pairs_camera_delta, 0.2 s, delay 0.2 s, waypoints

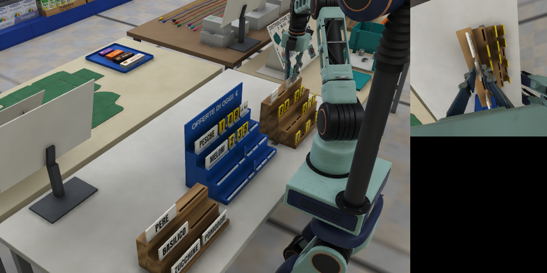R 350 -250 1827, -1 82 57, 82 33 -46, 19. Base. Camera 1049, 1 -82 -57

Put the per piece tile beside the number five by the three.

position x=-1 y=+7 z=+5 rotation rx=+0.1 ry=-0.3 rz=+0.1 | base forward=+0 left=+0 turn_left=+0.0
